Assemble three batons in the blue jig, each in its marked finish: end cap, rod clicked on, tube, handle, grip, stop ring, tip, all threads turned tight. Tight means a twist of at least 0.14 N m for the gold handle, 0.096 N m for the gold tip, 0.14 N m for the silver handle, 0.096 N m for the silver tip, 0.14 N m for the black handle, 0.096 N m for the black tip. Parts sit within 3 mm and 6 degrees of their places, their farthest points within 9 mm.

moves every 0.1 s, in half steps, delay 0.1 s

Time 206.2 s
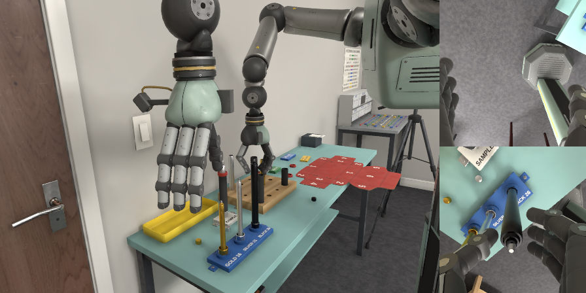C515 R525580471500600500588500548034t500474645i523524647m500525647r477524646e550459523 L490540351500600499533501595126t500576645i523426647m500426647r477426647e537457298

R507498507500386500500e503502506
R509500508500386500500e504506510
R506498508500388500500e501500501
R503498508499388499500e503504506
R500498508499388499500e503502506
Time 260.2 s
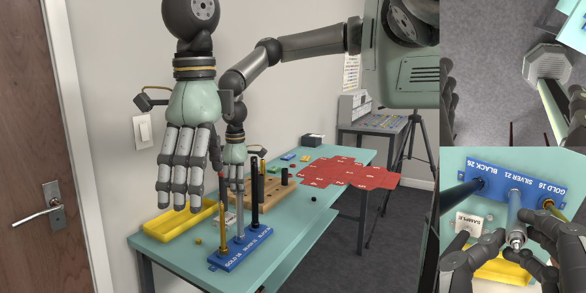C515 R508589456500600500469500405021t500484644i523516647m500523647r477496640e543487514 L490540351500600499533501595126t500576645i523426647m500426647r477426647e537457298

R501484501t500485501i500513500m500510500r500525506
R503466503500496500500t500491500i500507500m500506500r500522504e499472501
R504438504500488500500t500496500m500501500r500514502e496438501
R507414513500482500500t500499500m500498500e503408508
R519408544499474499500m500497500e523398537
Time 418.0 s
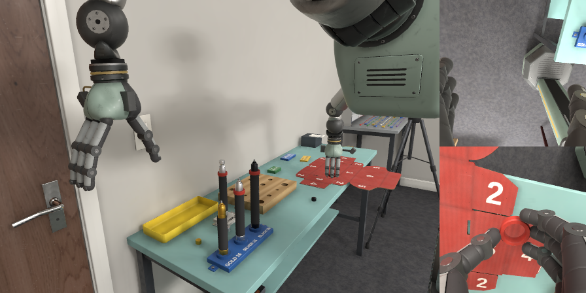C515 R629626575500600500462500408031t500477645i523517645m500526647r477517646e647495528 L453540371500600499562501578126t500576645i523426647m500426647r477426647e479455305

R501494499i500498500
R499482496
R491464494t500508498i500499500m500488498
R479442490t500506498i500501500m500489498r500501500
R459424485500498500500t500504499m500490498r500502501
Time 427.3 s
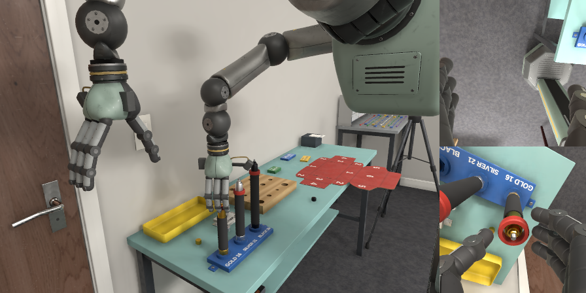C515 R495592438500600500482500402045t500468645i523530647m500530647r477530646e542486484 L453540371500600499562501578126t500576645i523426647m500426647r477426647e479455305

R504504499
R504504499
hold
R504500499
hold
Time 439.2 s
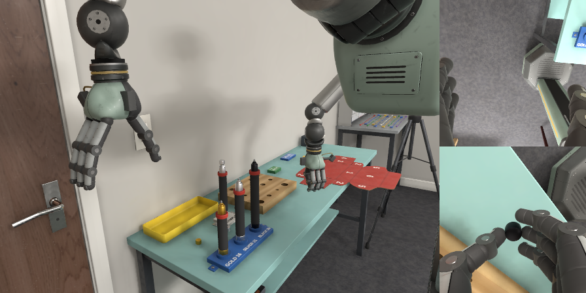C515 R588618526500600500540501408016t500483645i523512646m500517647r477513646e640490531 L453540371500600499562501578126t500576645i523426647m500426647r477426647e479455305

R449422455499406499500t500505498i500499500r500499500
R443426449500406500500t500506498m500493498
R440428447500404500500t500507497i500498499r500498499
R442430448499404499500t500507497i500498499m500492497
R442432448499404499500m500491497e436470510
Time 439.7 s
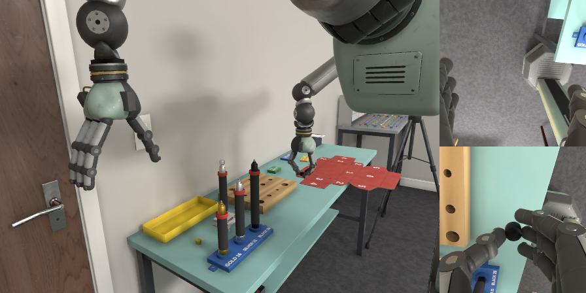C515 R573597513500600500597500475015t500484644i523511645m500517647r477511645e631483534 L453540371500600499562501578126t500576645i523426647m500426647r477426647e479455305

R440432447500404500500t500507498m500490497r500499500e426466506
R440434447500408500500i500499500r500499500e425464505
R439432445499406499500e419464499
R439432445499404499500e421460495
R439434445499406501500e418452486
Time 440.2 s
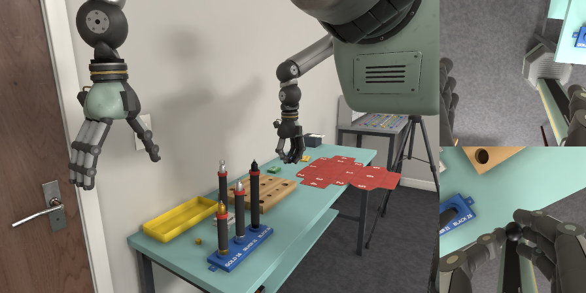C515 R554577497500600500573500568015t500485644i523510645m500517647r477510645e611473534 L453540371500600499562501578126t500576645i523426647m500426647r477426647e479455305

R439434445500406500500e415442481
R437436447500406500500e418444475
R437440444499404499500e418450469
R437444444499410499500i500499500m500489496r500499500
R437448447499414501500
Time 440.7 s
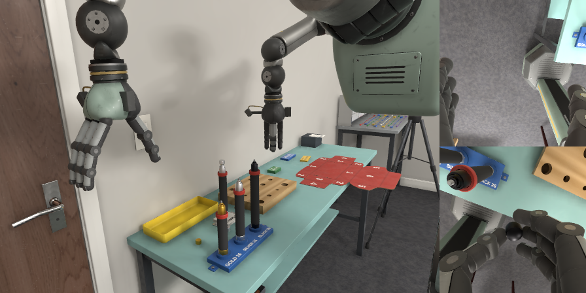C515 R538562483501600500503500600015t500485644i523509645m500517647r477510645e588459527 L453540371500600499562501578126t500576645i523426647m500426647r477426647e479455305

R446464452499428501500
R454482458500446500500
R469500472500466500500t500505498
R484510485499480501500t500502500i500502501m500491497r500502501
R497510494t500501500
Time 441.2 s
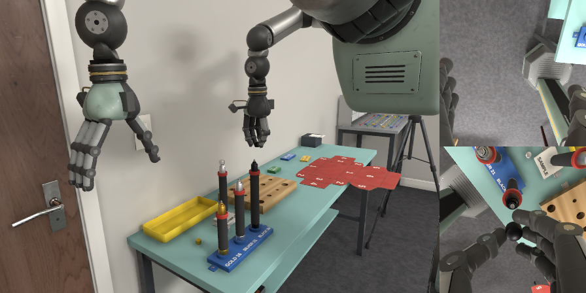C515 R526559473500600500458500591015t500484645i523509645m500517647r477510645e576455519 L453540371500600499562501578126t500576645i523426647m500426647r477426647e479455305

R501504499500498500500
Rt500503499m500492498
Ri500501500m500493498
hold
hold
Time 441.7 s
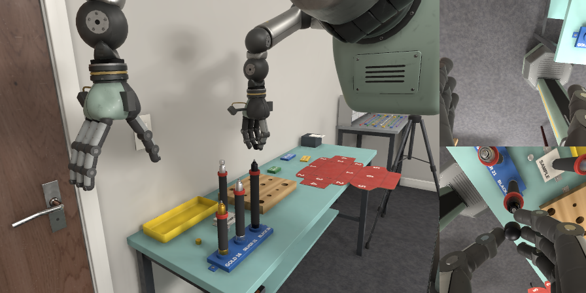C515 R526559473500600500457500590016t500482645i523511646m500516647r477511646e575456519 L453540371500600499562501578126t500576645i523426647m500426647r477426647e479455305

R504500501
R506500503
hold
R506498500
hold
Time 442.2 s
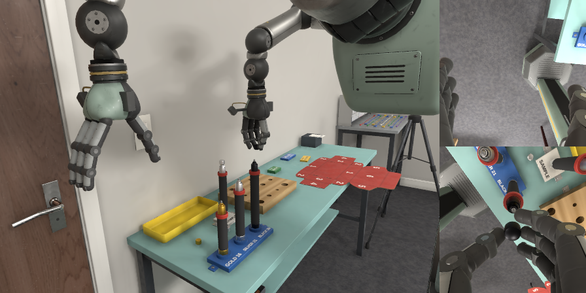C515 R527560473500600500457500590016t500482645i523511646m500516647r477511646e575456519 L453540371500600499562501578126t500576645i523426647m500426647r477426647e479455305

hold
R501502501
R501506501
R500510500499500501500
R499514499500500503500
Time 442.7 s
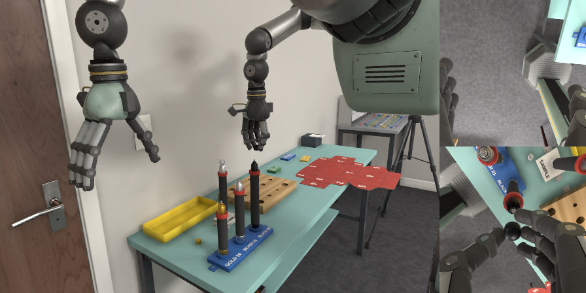C515 R526561473500600500457500590016t500482645i523511646m500516647r477511646e575457519 L453540371500600499562501578126t500576645i523426647m500426647r477426647e479455305

R497516500500500503500
R497518500500500503500
R499518499500500503500
R499516499
R499512499
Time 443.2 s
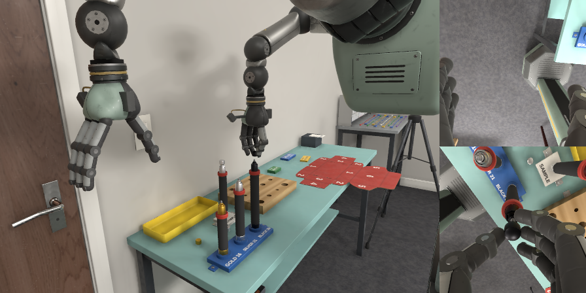C515 R525566473498600500457499590016t500482645i523511646m500516647r477511646e574460519 L453540371500600499562501578126t500576645i523426647m500426647r477426647e479455305

R500506500
R501502501
hold
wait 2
R503500500
R503504500
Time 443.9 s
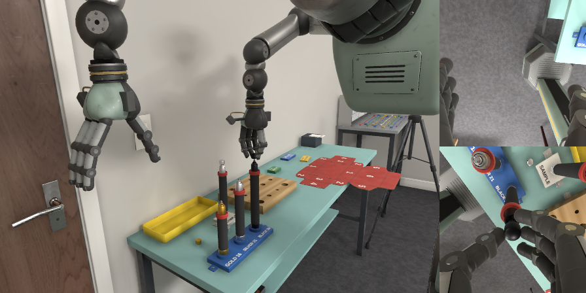C515 R524567473498600500457499590016t500482645i523511646m500516647r477511646e573461519 L453540371500600499562501578126t500576645i523426647m500426647r477426647e479455305

R503506500
R503506500
R504506501
R504506501
R503498500
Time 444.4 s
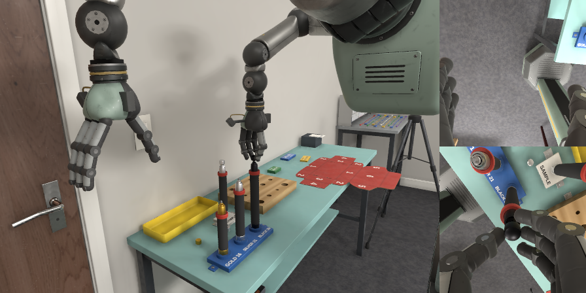C515 R524569473498600500457499590016t500482645i523511646m500516647r477511646e573462519 L453540371500600499562501578126t500576645i523426647m500426647r477426647e479455305

Rt500505499
hold
hold
Rt500505498
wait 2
R504502501t500503499m500494498r500501500
R504506501
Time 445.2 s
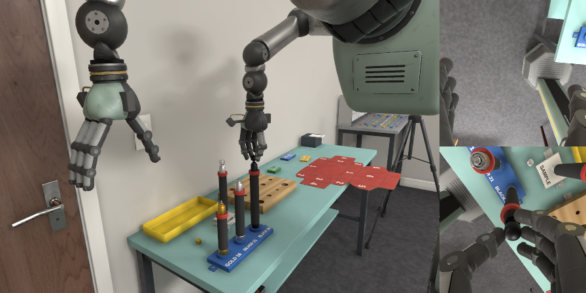C515 R524569473498600500457499590015t500483645i523511646m500516647r477511646e573462519 L453540371500600499562501578126t500576645i523426647m500426647r477426647e479455305

R504508501t500504499
R503512500t500505499m500493498
R503510500t500506498i500499500r500499500
Rt500507497m500492497
R504500501t500507497i500498499r500498499
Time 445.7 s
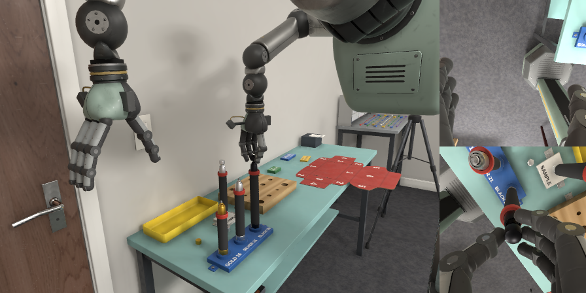C515 R524570473498600500457499590014t500484645i523510645m500516647r477511645e572463519 L453540371500600499562501578126t500576645i523426647m500426647r477426647e479455305

Rt500508497m500491497r500498499
Ri500498499m500490497r500498499
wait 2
Rt500513495i500497499m500487496r500497499
Rt500514494i500496498m500486495r500496498
Rt500514494r500496499
Rm500484494
R504500499499510501500i500499500
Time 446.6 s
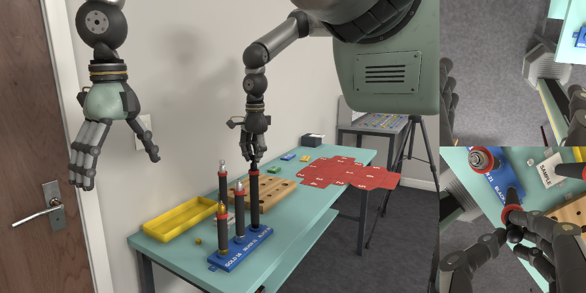C515 R524570473498600500457499590013t500486644i523505643m500517647r477506644e573463519 L453540371500600499562501578126t500576645i523426647m500426647r477426647e479455305

R503500497499526501500t500513495
R501500499500550500500
R501500499500572500500
R501500499501584501500
R500500500501588501500
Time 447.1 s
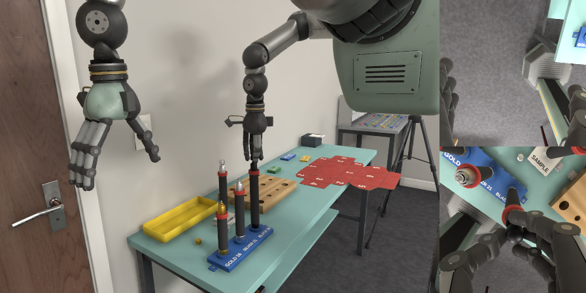C515 R524570473498600501508499600013t500486644i523505643m500517647r477505644e572466519 L453540371500600499562501578126t500576645i523426647m500426647r477426647e479455305

R499500499500590500500t500511496
R499500499499590501500t500510496m500484494r500501500e491500494
R501500499500578500500i500501500e490484493
R503500500500556500500t500509497i500501501m500485495
R503500500500532500500
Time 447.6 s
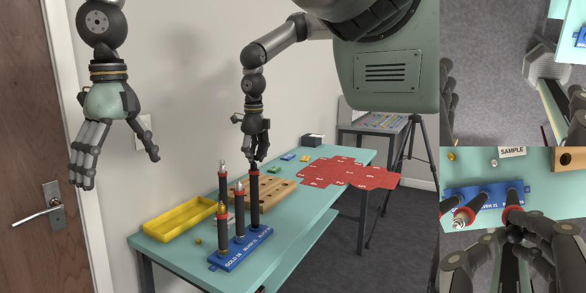C515 R523570472500600502572499569013t500486645i523505644m500517647r477506644e571467518 L453540371500600499562501578126t500576645i523426647m500426647r477426647e479454305

hold
hold
R503500500500500500500t500508497m500488496r500501501
Rt500504498m500494498
R503500500500502503500t500499500m500499500r500500499
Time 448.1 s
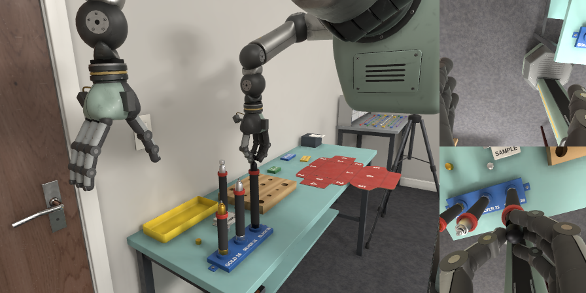C515 R523570472500600503576498565014t500485645i523506644m500517647r477507644e570467518 L453540371500600499562501578126t500576645i523426647m500426647r477426647e479454305

Ri500501500m500501500r500500499
R503500503500494500500t500499500r500501500
R504500507499476499500t500499500i500502500m500501500
R504498510496454499500t500498500i500503500m500501500r500503500
R504498507496422499500t500495500i500507501m500505500r500507501
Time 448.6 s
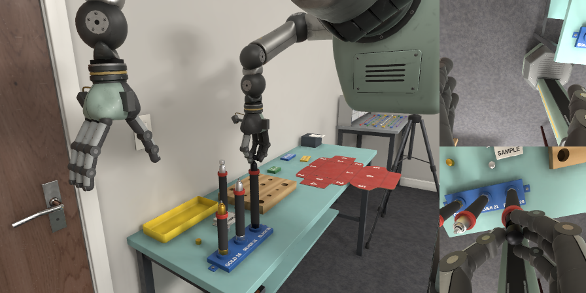C515 R523571473500600501564499577019t500483645i523508644m500519647r477507644e572466519 L453540371500600499562501578126t500576645i523426647m500426647r477426647e479454305

R503498503497400497500t500491500i500513502m500507500r500512502e494474492
R503498500499412499500i500512502m500505499r500512502
R501498499500438500500t500496500i500509501m500501499
R503498500500468500500m500498500r500505501
Rm500498500
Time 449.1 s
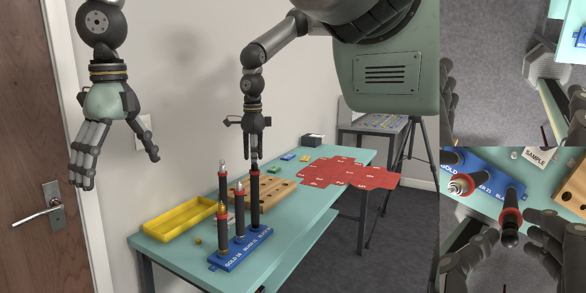C515 R523570474500600500503500600031t500475645i523521646m500524647r477521646e571462518 L453540371500600499562501578126t500576645i523426647m500426647r477426647e479455305

hold
R504498501500500500500
hold
R504500499t500502500i500499501m500498500r500499501
R506500494t500506500i500495500m500494500r500495500
R507500490500502500500t500509500i500492500m500491500r500492500
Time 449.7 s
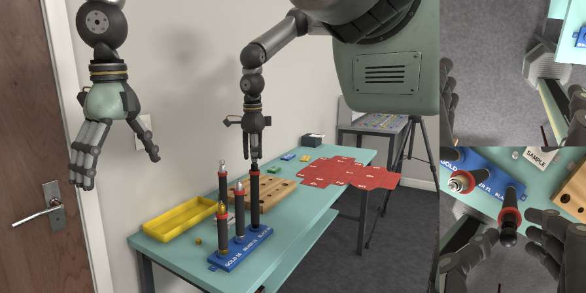C515 R524571474500600500503500600028t500476645i523522647m500522647r477521647e571462518 L453540371500600499562501578126t500576645i523426647m500426647r477426647e479455305

Rt500506500i500494500m500494500r500494500
R506498497t500506500i500495500m500494500r500495500
R504498499499498501500t500503499i500499500m500498499r500499500
R503498500499502501500t500509496i500497498m500494497r500497498
R503498500500522500500t500515493i500494497m500491496r500494497
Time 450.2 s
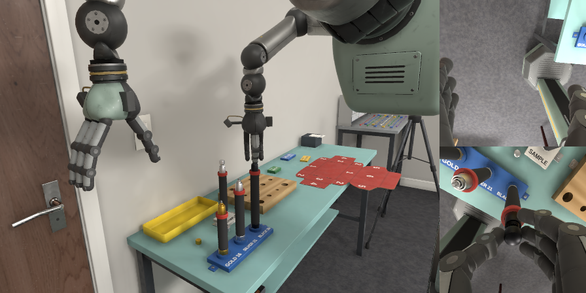C515 R524570472500600500503500600016t500483645i523514647m500516647r477514647e571462518 L453540371500600499562501578126t500576645i523426647m500426647r477426647e479455305

R501498501500546500500t500516493i500493497m500489496r500493497
R501498501501576501500m500487496
R501498501501602501500t500512495m500485495
R503498500500614500500i500498500m500484495r500498500
R503498500500618500500m500483494
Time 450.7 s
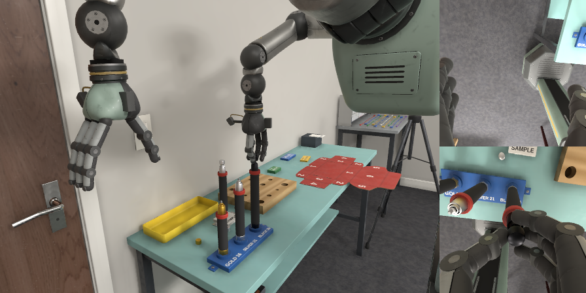C515 R524571472500600500572500569013t500487644i523507643m500518647r477507643e572467519 L453540371500600499562501578126t500576645i523426647m500426647r477426647e479455305

R503498503501616501500t500512495e500504500
R503498503501616501500e499490499
R503498503501616501500
R503498500500616503500e503508503
R504498501500616503500e501494501
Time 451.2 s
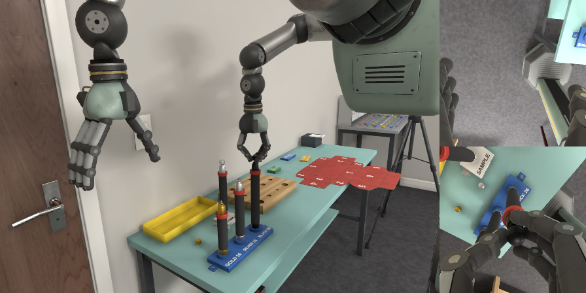C515 R524571473500600500598500479013t500487644i523506644m500518647r477506644e572469520 L453540371500600499562501578126t500576645i523426647m500426647r477426647e479455305

R504498504500616500500
R504498501500616500500e500502500
R504498501501616501500e500494500
R504498501501616501500
R506498500501616501500e500504500
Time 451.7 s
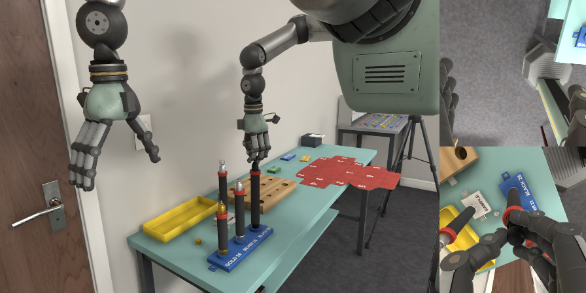C515 R524571473500600500515500401013t500487644i523506644m500518647r477506644e573469520 L453540371500600499562501578126t500576645i523426647m500426647r477426647e479455305

R506498500501616501500i500499500m500482494r500499500e497492497
R506498500501616501500
R504498499500616500500e499502499
R504498499500616500500e496492496
R504498499501618501500
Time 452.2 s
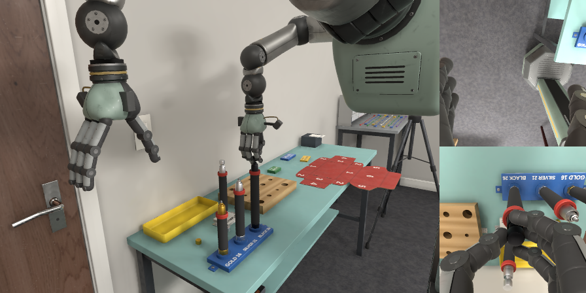C515 R524571473500600500426500433013t500487644i523505644m500518647r477505644e573468520 L453540371500600499562501578126t500576645i523426647m500426647r477426647e479455305

R506498497501616501500e500506503
R504500499500618500500e497494500
R503500500500612500500
R504498499500588500500e500508500
R504498499500562500500
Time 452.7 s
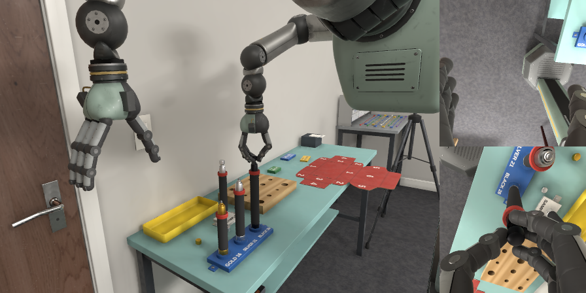C515 R524571473500600500405500531013t500487644i523505644m500518647r477505644e573469520 L453540371500600499562501578126t500576645i523426647m500426647r477426647e479455305

R503498500500532500500
Rt500512495i500499500m500481493r500499500
R503498500500502500500
hold
hold
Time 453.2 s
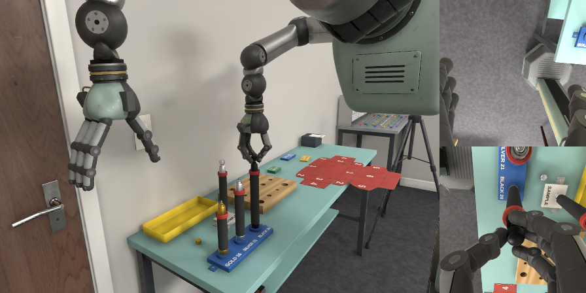C515 R524571473500600500414500551013t500487644i523505644m500518647r477504644e573470520 L453540371500600499562501578126t500576645i523426647m500426647r477426647e479455305

Rt500509496m500486495
Rt500503499m500495499
Rt500499500i500501500m500501500r500501500
R504500501500496500500
R504500501500478500500t500499500i500502500m500501500r500502500
R504500501500456500500i500502500r500502500
R503498503500426500500t500497499i500504500m500503499r500504500e494484494
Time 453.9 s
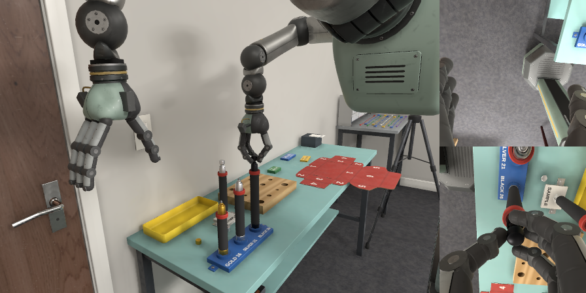C515 R524571473500600500409500540018t500485645i523506644m500520648r477505644e573469520 L453540371500600499562501578126t500576645i523426647m500426647r477426647e479455305

R500498503500400500500t500493499i500510501m500506499r500511501
R497498503500388500500t500490500i500513502m500507499r500514502
R499500501500388500500t500493501i500512503m500503500e493480493
R500498500500388500500i500508502m500499500r500508502
R501498499499386499500m500497500e490472487
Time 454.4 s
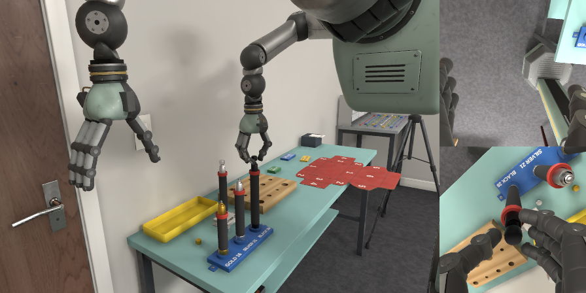C515 R524571473500600500414500449032t500476645i523519646m500526647r477519645e571464518 L453540371500600499562501578126t500576645i523426647m500426647r477426647e479455305

R503498500499388499500
R503498500500390500500
R504498499500388500500i500501500m500499500e490476487
R504498501500388500500
R504498501500386500500
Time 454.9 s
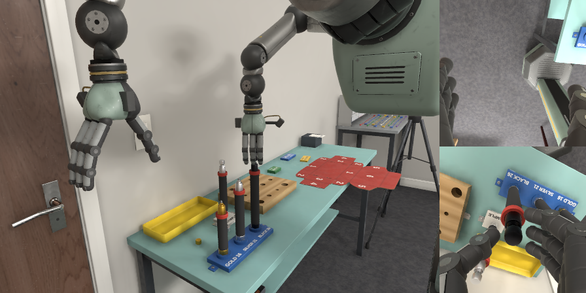C515 R524571473500600500502500400030t500476645i523522646m500523647r477522646e569457515 L453540371500600499562501578126t500576645i523426647m500426647r477426647e479455305

R503500500499386499500e490474485
R503500500499388499500
R503498500500388500500
R504498499500386500500
R503498500500388500500e496490493
